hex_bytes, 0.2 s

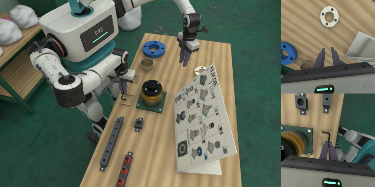R -113 763 607, -3 100 1, -96 -3 28, 6. L 228 695 761, 0 100 0, 43 0 -90, 26. Base. Camera 824, -2 79 61, 100 3 0

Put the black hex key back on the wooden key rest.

7F680F9368408077CEFFF800800800800800800CB9800800800
